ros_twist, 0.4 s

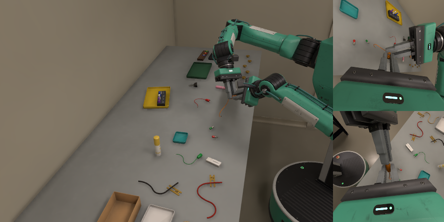R 517 -292 188, 26 59 -76, 96 -17 20, 13. L 519 -265 202, -1 -81 -59, -66 -44 62, 9. Camera 1309 458 832, -43 -71 -55, -83 55 -7

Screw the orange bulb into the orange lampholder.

right_twist: {linear: {x: 0.000, y: 0.000, z: 0.000}, angular: {x: 0.00, y: 0.00, z: 0.00}}
right_gripper: {position: 0.000}
left_twist: {linear: {x: 0.001, y: -0.001, z: 0.000}, angular: {x: 0.00, y: 0.00, z: 0.00}}
left_gripper: {position: 0.024}
